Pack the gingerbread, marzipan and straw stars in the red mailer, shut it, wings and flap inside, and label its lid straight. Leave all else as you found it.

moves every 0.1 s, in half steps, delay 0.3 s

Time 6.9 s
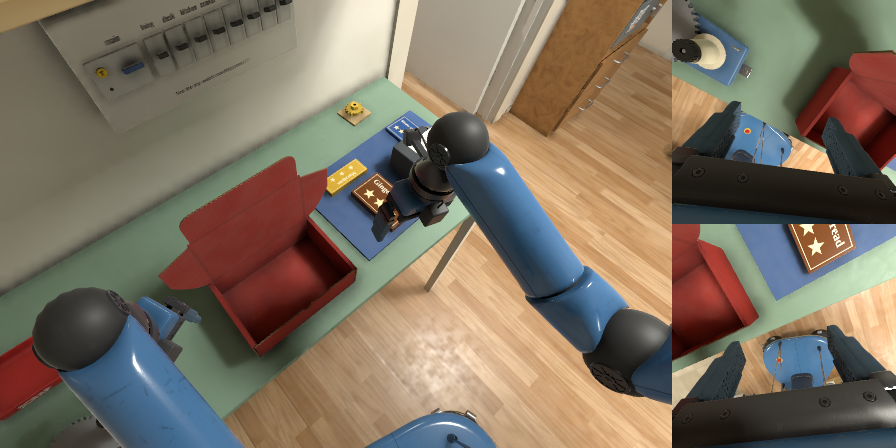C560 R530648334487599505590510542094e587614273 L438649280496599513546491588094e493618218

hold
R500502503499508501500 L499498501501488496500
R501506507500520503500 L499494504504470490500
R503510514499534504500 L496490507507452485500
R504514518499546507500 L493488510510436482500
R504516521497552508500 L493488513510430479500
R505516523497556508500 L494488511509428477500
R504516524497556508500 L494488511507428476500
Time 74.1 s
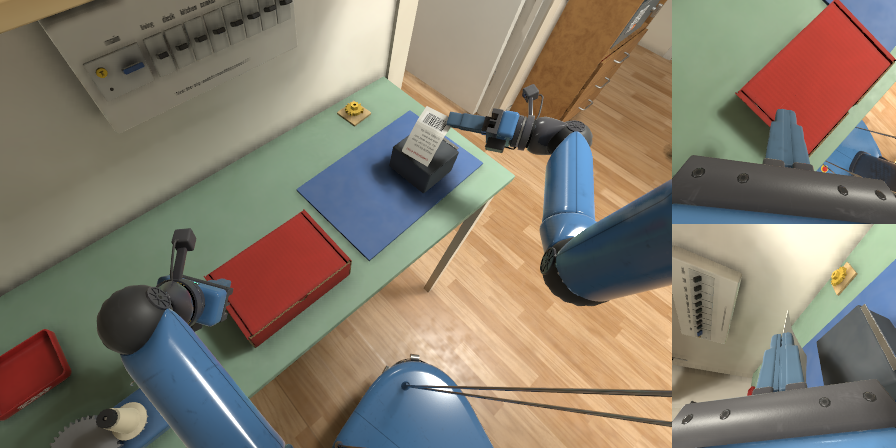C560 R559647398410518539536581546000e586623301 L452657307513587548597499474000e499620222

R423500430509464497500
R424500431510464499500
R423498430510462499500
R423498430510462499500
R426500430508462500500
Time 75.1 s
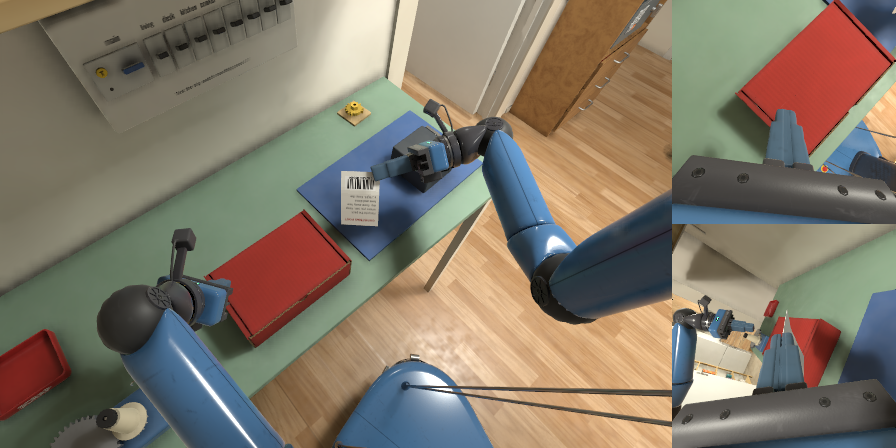C560 R516646360406522475497570572000e582624296 L452657307513587548597499474000e499620222

R427498434508464503500
R429500433508464503500
R430500434508464503500
R433498437507466504500
R444498449507472504500
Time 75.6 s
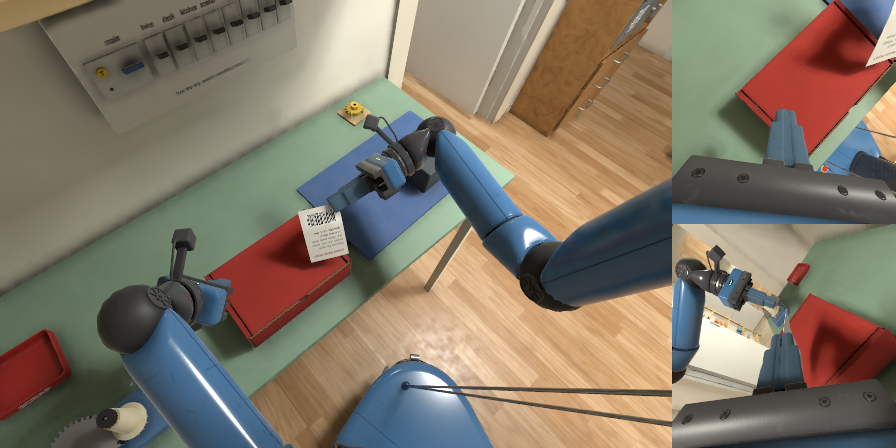C560 R496646341419524446471563572000e577623301 L452657307513587548597499474000e499620222

R459498461506478503500
R479498479501488501500
R494500494
R500500500
hold
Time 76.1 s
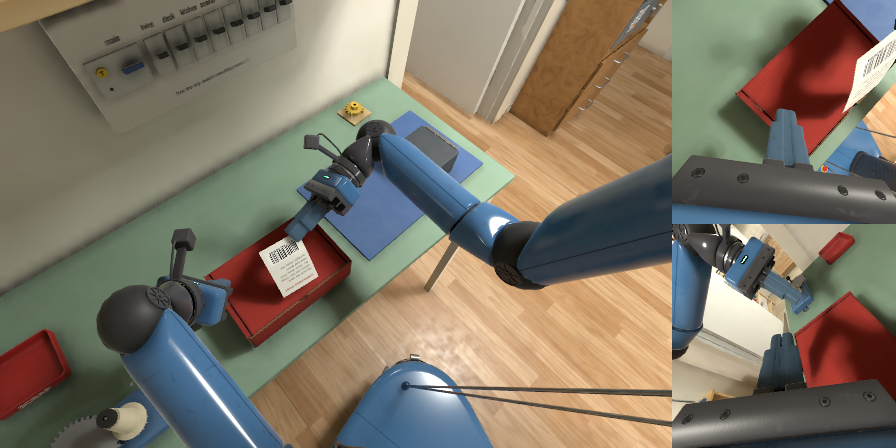C560 R480645325437526427449557564000e568621307 L452657307513587548597499474000e499620222

R499502501 L503500500
R496518507499494504500 L511504503
R491532514497490506500 L520508506
R486532520496492504500 L530514510
R484528521499496501500 L539518515
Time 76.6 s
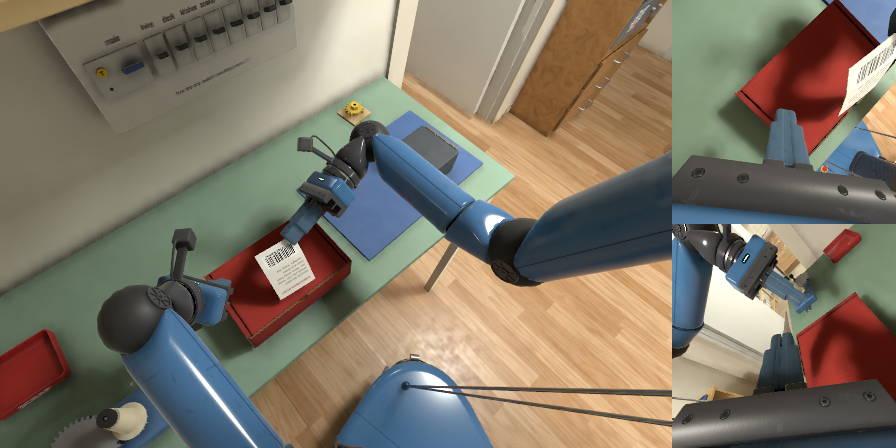C560 R479646325438525426448557563000e567621308 L452657307513587548597499474000e499620222

R484526521 L547520516
R484524518501502499500 L551520515
R487522515503504497500 L551520515
R489522514503504497500 L552522516
R490522513503504497500 L552522516
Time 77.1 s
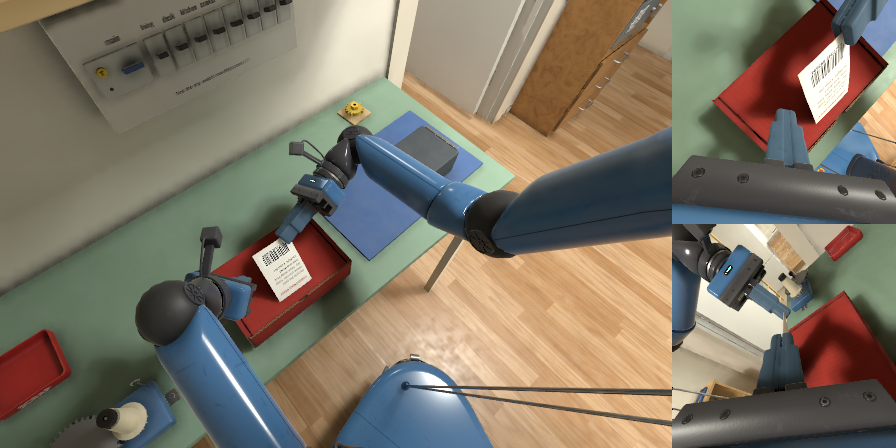C560 R475654330441522422443557559000e559616318 L461661310513587548597499474000e503621221

R491522511 L547522516
R494522508501504499500 L535524513
R494520506 L525524509
R497520503501502499500 L513524504
R499518501501502499512 L503522503
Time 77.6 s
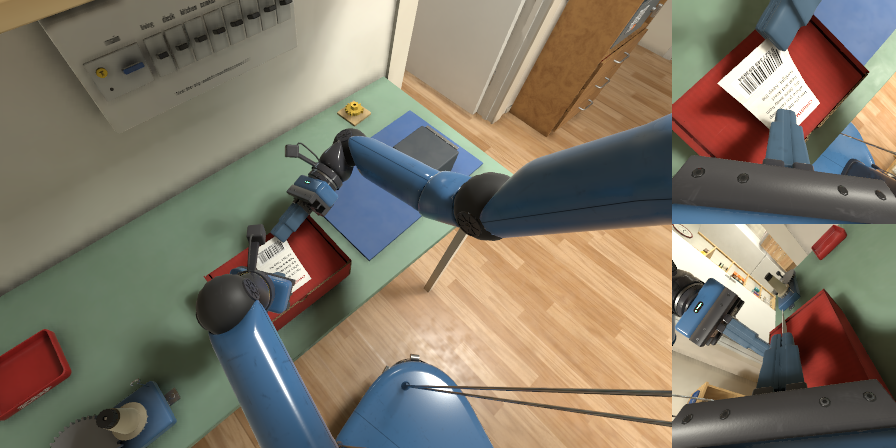C560 R472660334440524424445557561000e554613323 L475667315513587548597500474000e508622218

R499510501 L499518501
R500504500 L499516501
hold
hold
hold
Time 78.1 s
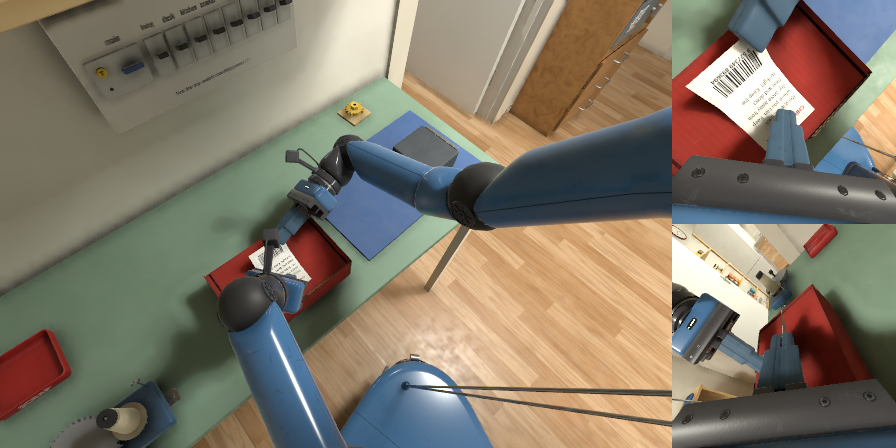C560 R471665335438525426447557563002e552611325 L479674317513587548597499474000e509622218

R499500504
R494494520
R493488535501500499500
R505482531507504496500 L500496497
R518480519513510493500 L500488497
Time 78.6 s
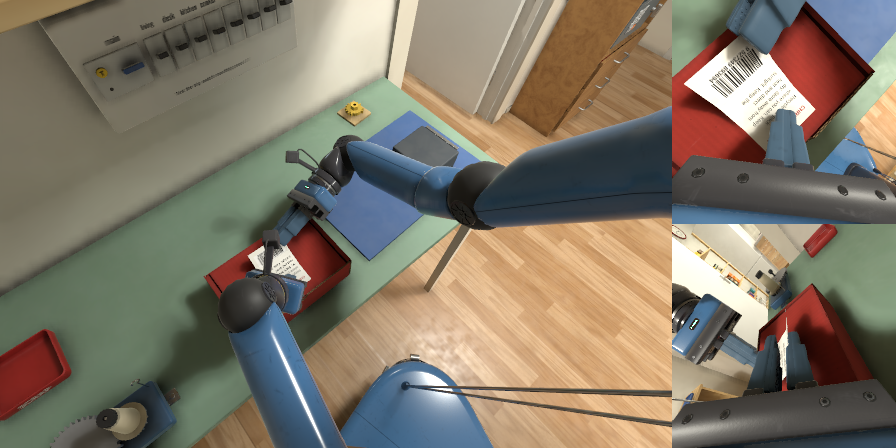C560 R471665335438525426447557563012e552611325 L478674317513586549597500474000e509622218

R528476506516514490500 L494482508
R535472499518516490500 L476488532
R540474495520518489540 L461498546
R541478496521518487540 L471510534
R541480496524518488540 L489518514
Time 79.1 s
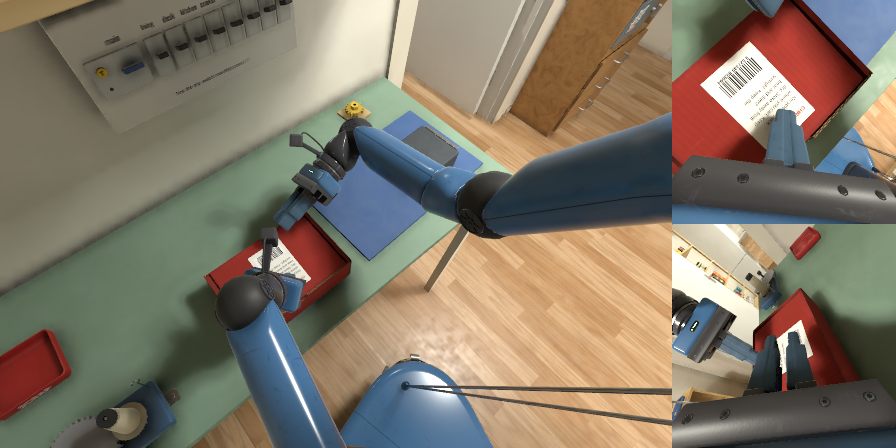C560 R474660341435535432455554571012e558615321 L478672317514587548597499474000e509622219

R541484493526520486535 L499514501
R543486489524520488500 L500504497
R543488492524520488500 L501492496
R541488493523520486500 L497484503
R541490493523518486500 L477486531
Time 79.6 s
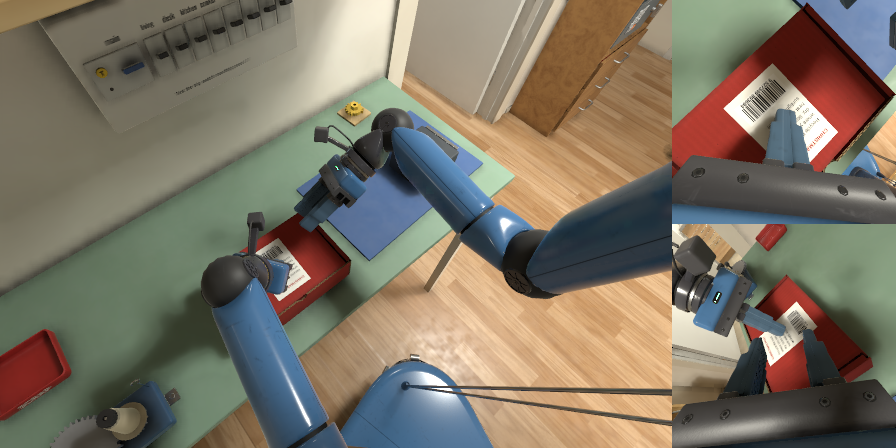C560 R485654340430556455475540588050e573623302 L472674325514586548597499474000e504620227

R541490493523518486500 L460496548
R542490495523520486500 L470510535
R540490495524518488500 L489518514
R533490493520514489500 L500512500
R526490495513510493500 L501506496
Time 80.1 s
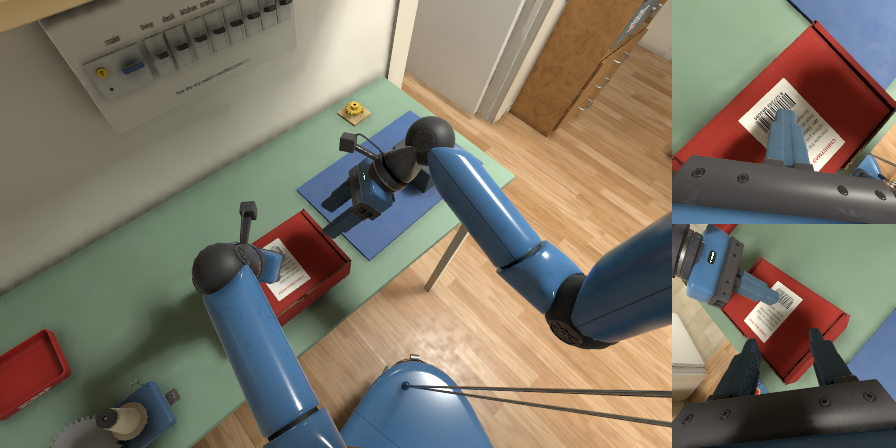C560 R497651338433572483497520598056e585624286 L467672330514587548597499474000e500617233

R513496499506506497500
R501500501501502499500 L500506497499500501500
hold
hold
hold
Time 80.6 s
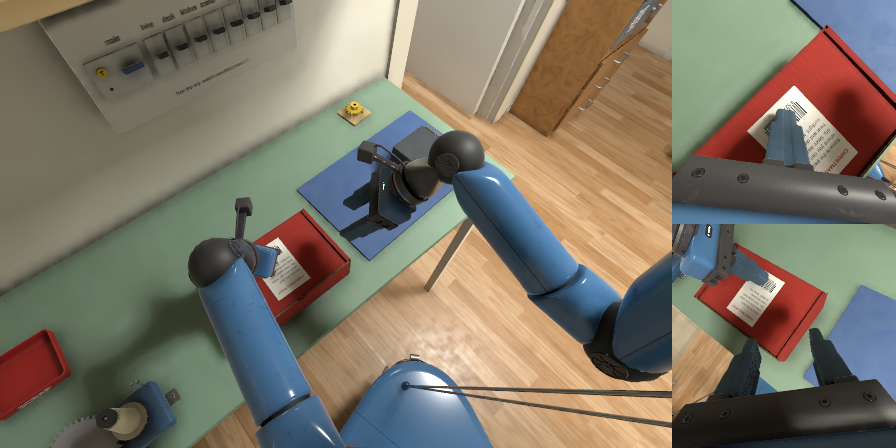C560 R505649337438578503510505599056e593623278 L466674332513586549597500474000e499616235

L500502497
L500484497
L499460496500500500540
L490444476503498500540
L485444450506496497540
L479452431509494497540
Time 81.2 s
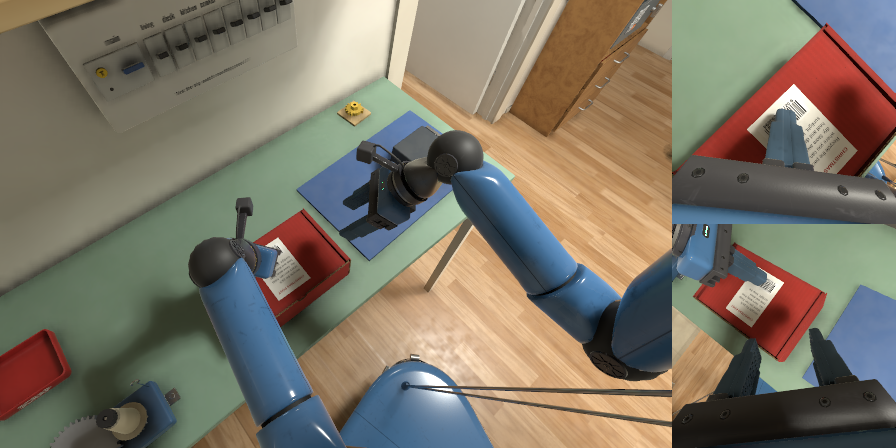C560 R505649337438579503510505599056e593623278 L466672331513587548597500474000e499617234

L474462422507492499540
L473466418507492499500
L473466418509494497500
L472468421509494497500
L474470425507492499500
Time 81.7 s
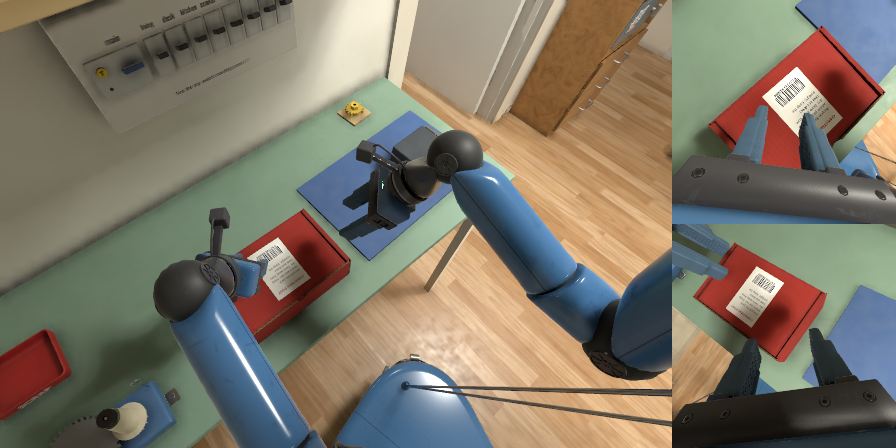C560 R505649337438579503510505599056e593623278 L461659317511584553598500479044e502620223

L481476440507494499500
L488482456504496499500
L493490476
hold
hold
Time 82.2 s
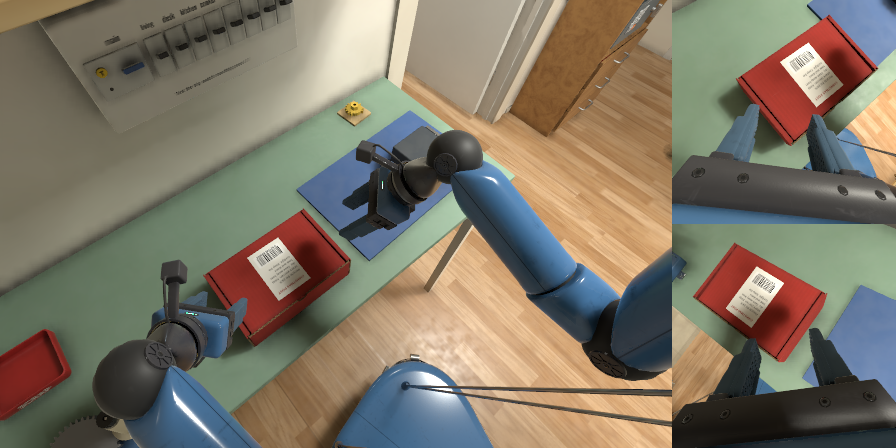C560 R505649337438579503510505599056e593623278 L454650297509579560599500485056e508623211

hold
hold
hold
hold
R500500500
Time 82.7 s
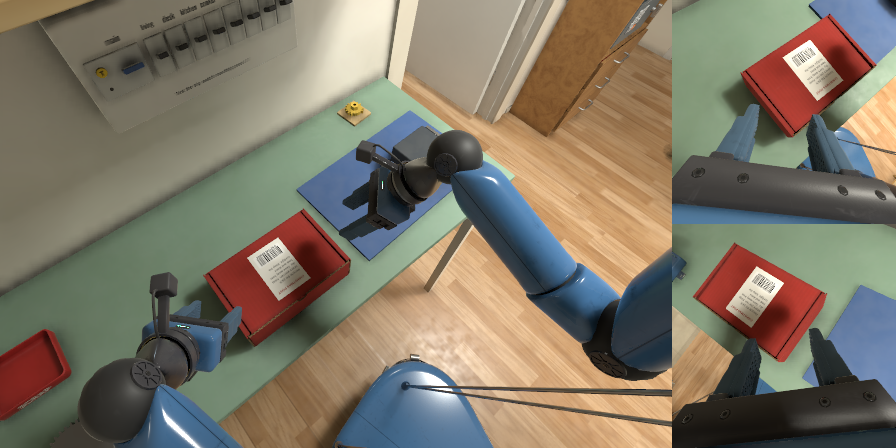C560 R505649337438579503510505599056e593623278 L453649294509579561599500486056e509623210

hold
hold
hold
hold
hold
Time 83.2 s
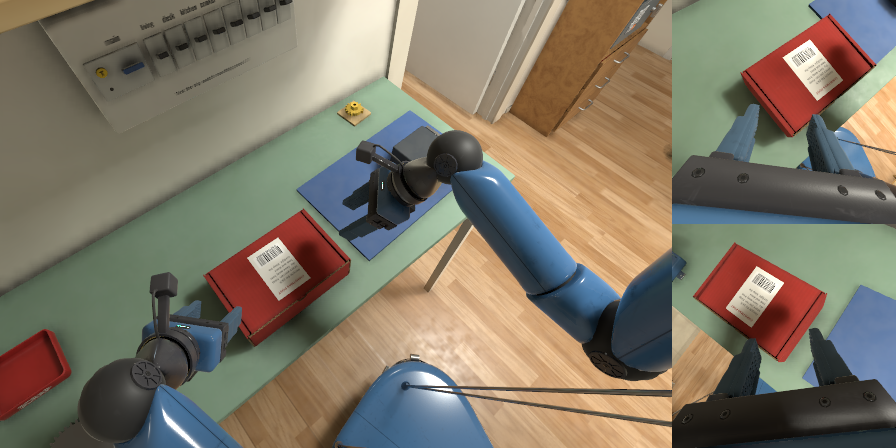C560 R505649337438579503510505599056e593623278 L453649294509579561599500486056e509623210

hold
hold
hold
hold
hold
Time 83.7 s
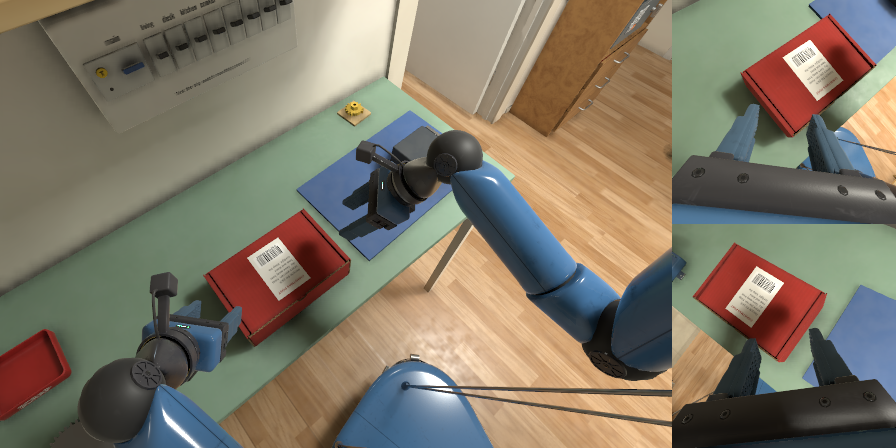C560 R505649337438579503510505599056e593623278 L453649294509579561599500486056e509623210

done
